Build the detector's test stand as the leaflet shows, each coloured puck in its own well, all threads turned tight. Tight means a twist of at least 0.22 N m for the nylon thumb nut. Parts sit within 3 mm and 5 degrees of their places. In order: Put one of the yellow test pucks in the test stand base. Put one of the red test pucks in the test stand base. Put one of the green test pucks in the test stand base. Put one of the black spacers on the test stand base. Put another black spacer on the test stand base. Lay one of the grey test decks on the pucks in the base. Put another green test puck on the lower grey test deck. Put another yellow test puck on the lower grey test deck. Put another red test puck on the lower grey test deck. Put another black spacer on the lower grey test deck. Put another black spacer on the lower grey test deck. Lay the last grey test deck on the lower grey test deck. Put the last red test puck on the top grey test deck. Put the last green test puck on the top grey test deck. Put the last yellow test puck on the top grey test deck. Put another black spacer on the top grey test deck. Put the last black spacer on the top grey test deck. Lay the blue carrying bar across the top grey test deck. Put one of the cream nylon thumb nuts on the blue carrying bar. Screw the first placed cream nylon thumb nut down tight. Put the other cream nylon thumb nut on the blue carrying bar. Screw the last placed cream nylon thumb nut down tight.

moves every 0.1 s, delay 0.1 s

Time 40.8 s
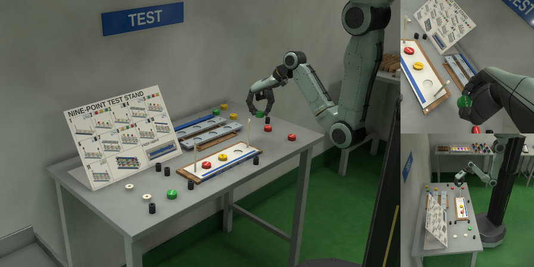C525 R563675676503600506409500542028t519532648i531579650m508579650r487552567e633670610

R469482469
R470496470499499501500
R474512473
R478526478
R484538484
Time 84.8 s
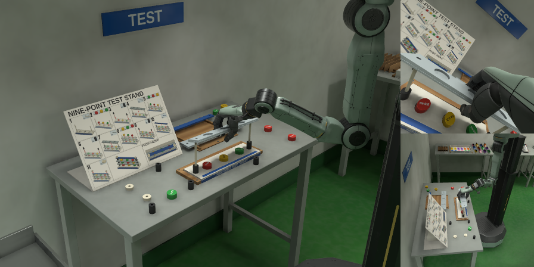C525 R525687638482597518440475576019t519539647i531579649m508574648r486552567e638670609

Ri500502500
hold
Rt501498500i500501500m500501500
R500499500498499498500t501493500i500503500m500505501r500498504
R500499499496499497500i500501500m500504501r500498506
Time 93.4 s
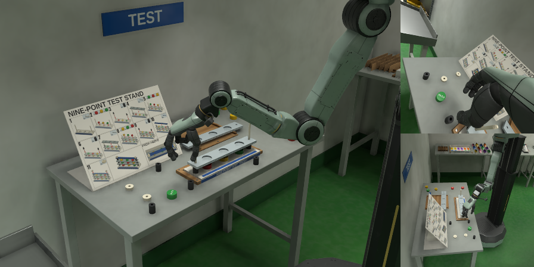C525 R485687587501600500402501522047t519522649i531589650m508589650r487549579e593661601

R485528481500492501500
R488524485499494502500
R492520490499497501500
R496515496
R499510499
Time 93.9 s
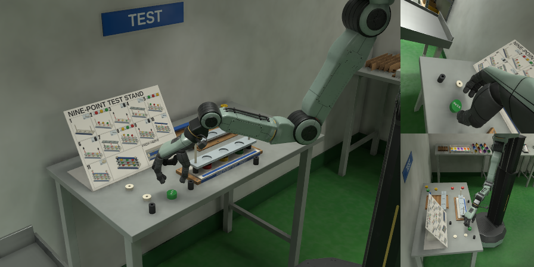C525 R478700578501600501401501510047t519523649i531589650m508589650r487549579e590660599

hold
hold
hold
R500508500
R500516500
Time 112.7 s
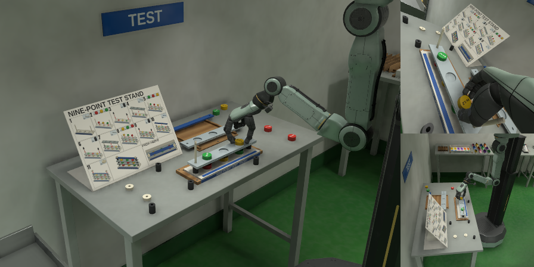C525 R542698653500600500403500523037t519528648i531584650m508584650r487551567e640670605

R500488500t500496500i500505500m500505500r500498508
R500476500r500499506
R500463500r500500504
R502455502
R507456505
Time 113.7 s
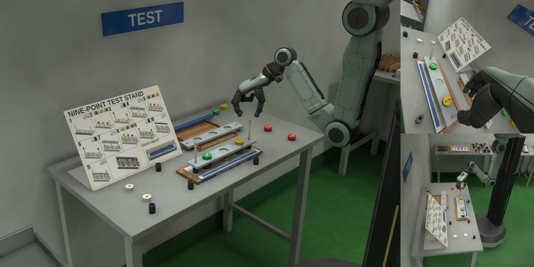C525 R552670659499600500403499523047t519524648i531589650m508589650r487548580e630670612

R541510526
R541511526
R541511527
R542511528
R544511528
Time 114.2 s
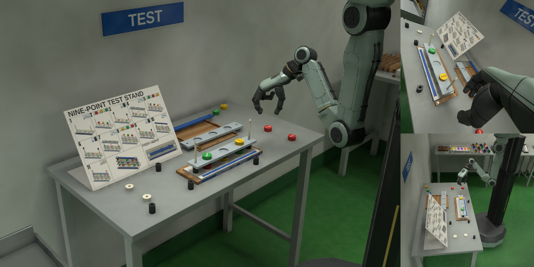C525 R574675674499600500403499523047t519524648i531589650m508589650r487548580e633670609

R545512528
R542517527500500499500
R538524525
R530530519
R521534513
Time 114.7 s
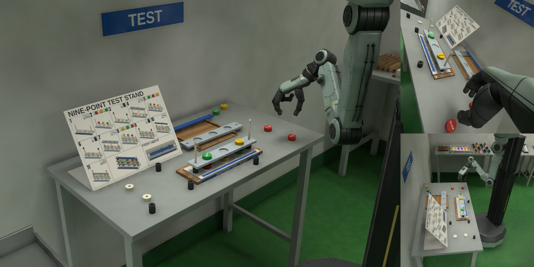C525 R597683688499600500403499523047t519524648i531589650m508589650r487548580e633670613

R512534507
R506530503
R502523501
R500516501
R500509500
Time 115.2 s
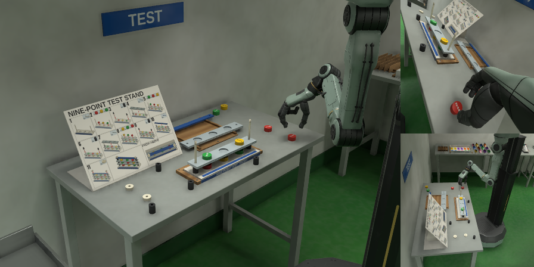C525 R604700693500600500403500523047t519524648i531589650m508589650r487548580e633670609

R500504500
hold
hold
R500501500
R500508500
R500515500
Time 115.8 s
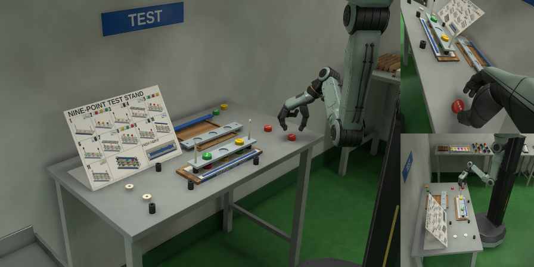C525 R604702693500600500403500523047t519524648i531589650m508589650r487548580e633670609

R500517500
R500516500t500501500i500499500m501498500
R500512500t501502500
R500508499t501507499i500497500m500496499r500501498
R500504500t501500500i500501500m500499500r500501500
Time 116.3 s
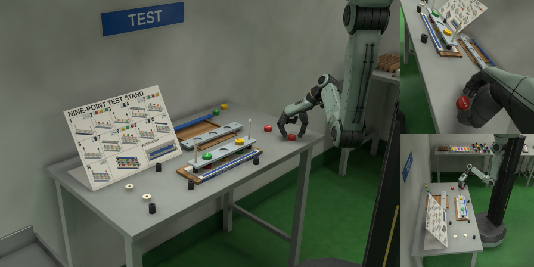C525 R604710693500600500403500523045t519524648i531589650m508588650r487548580e633670607

Rt500504500i500498500m500497500r500500499
R500500500t500497501i500500501m500501500r500499501
Rt500499500i500499500m500499500
Rt500502500i500496500m500496500r500500501
Rt500504500i500494500
Ri500495500m500495500
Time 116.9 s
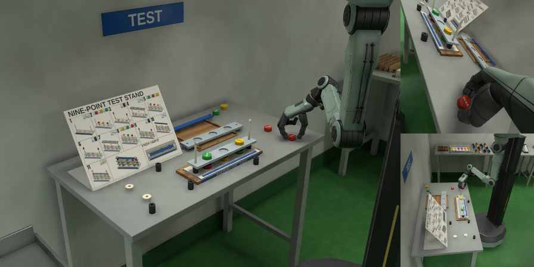C525 R604711693500600500403500523040t520527648i531586650m508585650r487548580e633670606

Rt500503500i500494500m500495500
Rt500504500i500495500m500495500
Rt499500500i500499500m500500499
Rt500506499i500498499m500499499r500500498
Rt501512497i499496498m500496498r500500496
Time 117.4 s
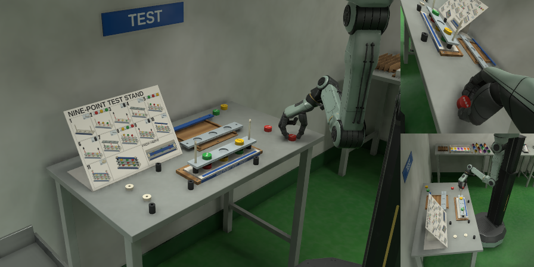C525 R604711693500600500403500523031t520530649i531579650m508579650r487548580e633670606

Rt502515496i499494498m499493498
Ri499493498r500500496
Rt501514497i499492498m500492498r500500497
Rt501513497r500500497
Rr500501497
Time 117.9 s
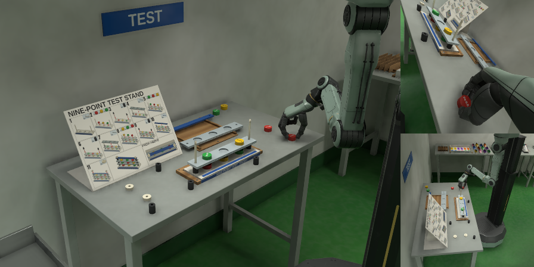C525 R604711693500600500403500523028t520532648i531579650m508579649r487548574e633670606

Rt501514497r500501497
R500498500
R499489499r500501497
R497478498
R492468494
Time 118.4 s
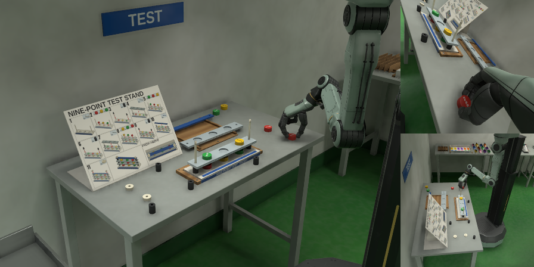C525 R604709692500600500403500523028t520532648i531579650m508579650r487550570e633670606

R484462489r500501498
R475463483
R468468478
R464472475
R463475473
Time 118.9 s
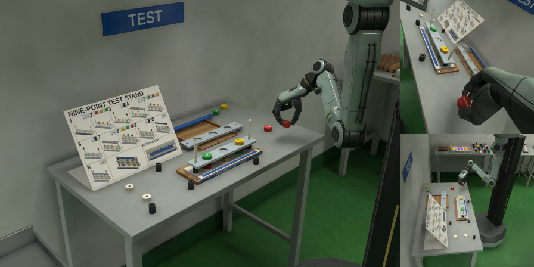C525 R593691685500600501403500523028t520532648i531579650m508579650r486551567e634670606

R462477473
R461477473
R461476473
R461477473
R461478474
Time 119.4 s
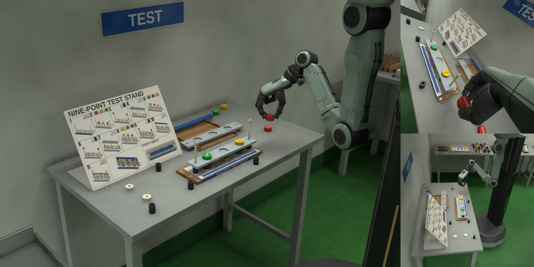C525 R572677670501600501403500523028t520532648i531579650m508579650r486551567e635670606

R460480473
R460487473
R460495473
R460508473
R461519473
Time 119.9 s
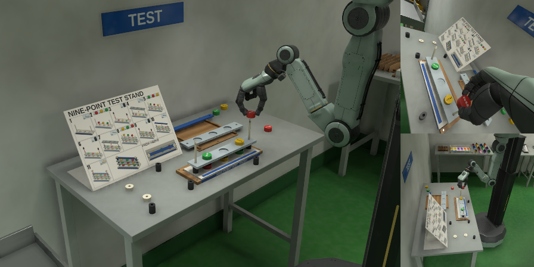C525 R550669655500600500403500523028t520532648i531579650m508579650r486551567e629670613

R465528476
R469533478
R473533481
R477530485
R483527489
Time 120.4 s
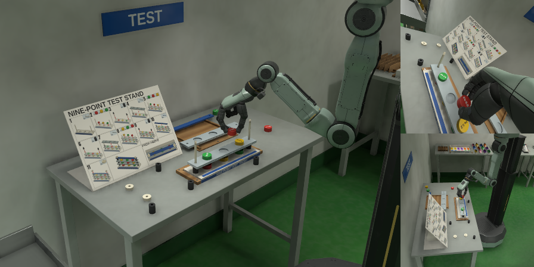C525 R532683642501600500403501523028t520532648i531579650m508579650r486551567e630670611

R488524492
R493519495
R497513498
R499507499
hold
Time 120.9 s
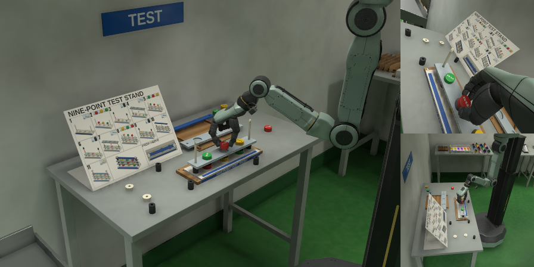C525 R526694637500600500403500523028t520532648i531579650m508579650r486551567e632670610

hold
hold
R500501501
R499503501
R499505501
R500505500
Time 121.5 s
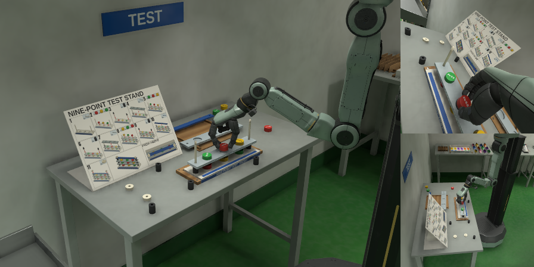C525 R525696638500600500403500523028t520532648i531579650m508579650r486551567e632670610

R500504500
R500504500
R500504500
hold
hold
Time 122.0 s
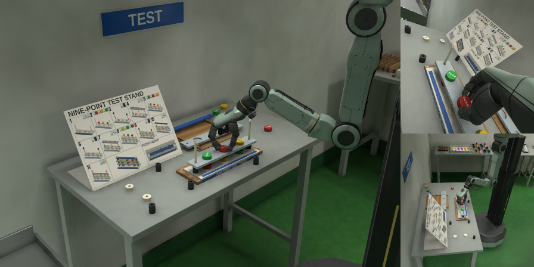C525 R525698638500600500403500523028t520532648i531579650m508579650r486551567e633670609

hold
Rt501508498i499496499m500496498
Rt500501500i500499500m500499500
Rt500499500i500501500m500501500
hold
Rt500499500i500501500m500501500
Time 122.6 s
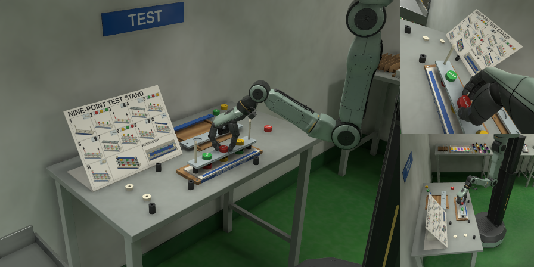C525 R525698638500600500403500523031t520530649i531580650m509580650r486551567e633670609

Ri500501500m500501500
Rt500496500i500505500m500505500
Ri500504500m500504500
Rt500498500m500504500r500499503
Ri500501500r500499506
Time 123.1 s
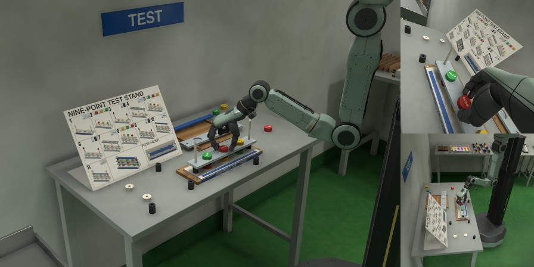C525 R525698638500600500403500523039t520526649i531585650m509584650r486551567e633670609

R501495500r500499508
R501485500r500499507
R503478500500497500500r500499506
R507478500500491500500r500499504
R512482500500486499500
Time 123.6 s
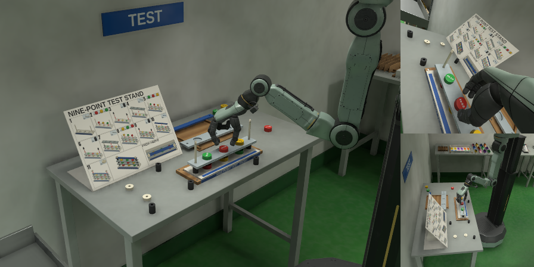C525 R526691637499600500402499519040t520526649i531585650m509585650r487549578e631670610

R516489500500483499500
R519495501500482500500t500503500i500497500m500497500r500500501
R520500501499483500500i500499500m500498500
R520503500499483499500t500501500
R519505500500482499500t500501500i500499500m500499500
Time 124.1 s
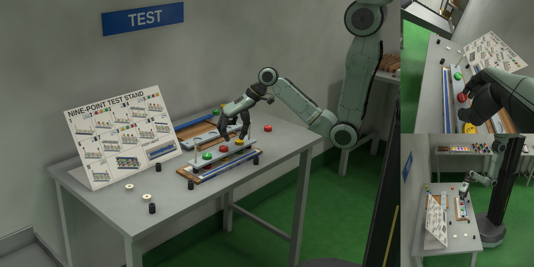C525 R536687638499600500401499487036t520529649i531584650m509583650r487549580e632670610

R519507500500482500500t500506499i499496500m499496499r500500498
R519508500500483499500t499500500i499500500m500499500r500499500
R519509500500483499500t499500500i500499500r500500501
R518509500500483499500i500501500r500500501
R517509500500483499500
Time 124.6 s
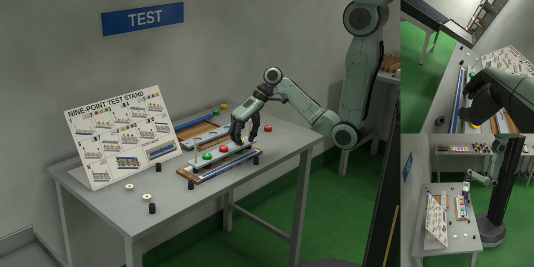C525 R547691638499600500411500454033t519530648i530582650m508582650r487548580e634670609

R517509500499482500500
R517510500499482500500
R517512500500483499500
R514512500500487499500
R509511500500493499500
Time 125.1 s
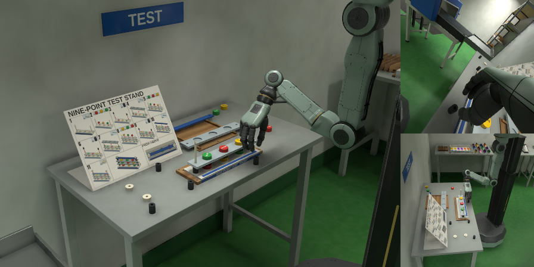C525 R556697638499600500431499428033t519530648i530582650m509582650r487548580e633670609

R504508500
hold
hold
R500500500
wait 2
R500508500
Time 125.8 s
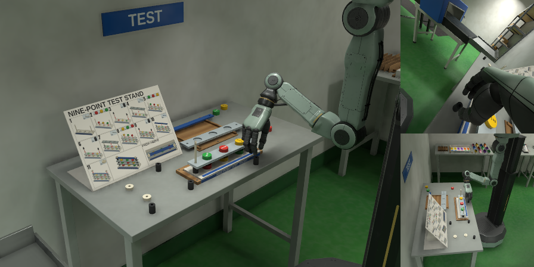C525 R558700638500600500433500425033t519530648i530582650m509582650r487548580e634670608

R500516501
R500517501
R500515500t500501500i500499500m500498500
R500512500t500502500m500499500
R501509500t501507499i500497499m500497499r500500498
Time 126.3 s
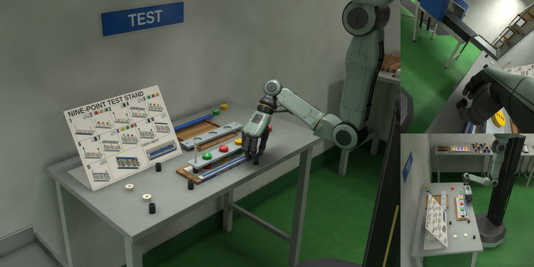C525 R558708638500600500433500425032t519531648i530582650m508581650r487548580e635670607

Rt501500500i501500500m500499500r500500499
Rt500504499i500498499m500497499r500500499
R500500500t500498501i500500501m500501501r500500501
Rt499501501i500498501m500498501
Rt500504501i500495501m500495501
Rt500508500i500492500m500491500
